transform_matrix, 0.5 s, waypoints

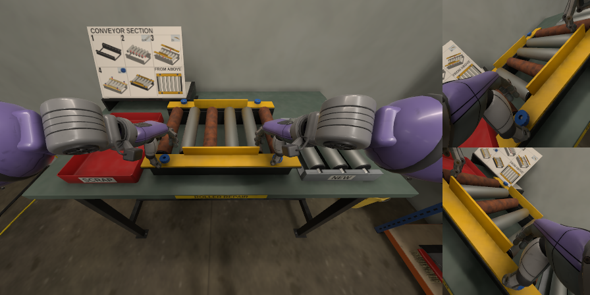R 476 -136 120, 8 2 -100, 93 35 8, 63, tips 16 9 124, 24 86 125, 6 86 125, -10 40 67. L 467 162 121, 8 -3 -100, -94 34 -9, 64, tips 15 -7 124, 24 -86 125, 6 -87 125, -10 -40 66. Base. Head 0 47. Camera 184 0 449, 68 0 -73, 0 -100 0
right matrix: -0.346 0.935 0.082 0.476 0.938 0.345 0.021 -0.136 -0.008 0.085 -0.996 0.120; gripper: 0.063; thumb: 0.016 0.009 0.124; index: 0.024 0.086 0.125; middle: 0.006 0.086 0.125; ring: -0.010 0.040 0.067
left matrix: -0.339 -0.937 0.084 0.467 -0.941 0.338 -0.030 0.162 0.000 -0.089 -0.996 0.121; gripper: 0.064; thumb: 0.015 -0.007 0.124; index: 0.024 -0.086 0.125; middle: 0.006 -0.087 0.125; ring: -0.010 -0.040 0.066
base: 0.000 0.000 0.000
head: -0.001 0.821

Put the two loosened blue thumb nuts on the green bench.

right matrix: -0.345 0.935 0.080 0.468 0.939 0.344 0.022 -0.160 -0.007 0.083 -0.997 0.121; gripper: 0.064; thumb: 0.015 0.007 0.124
left matrix: -0.337 -0.937 0.086 0.467 -0.941 0.336 -0.030 0.162 -0.001 -0.091 -0.996 0.121; middle: 0.006 -0.086 0.125; ring: -0.010 -0.041 0.066
